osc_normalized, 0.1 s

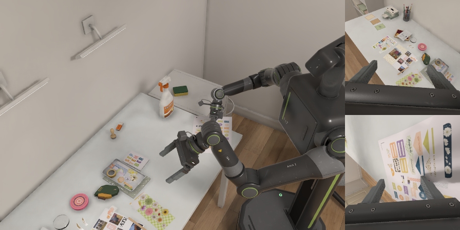R 366 -359 103, 30 59 -75, -33 -67 -67, 79. L 702 101 486, 77 0 -64, 0 -100 0, 110. Camera 813 808 1436, -14 -70 -70, -98 21 -2

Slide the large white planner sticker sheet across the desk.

[-0.031, -0.023, 0.000, 0.011, 0.006, -0.112, -0.45, 0.000, 0.000, 0.000, 0.000, 0.000, 0.000, -1.00]
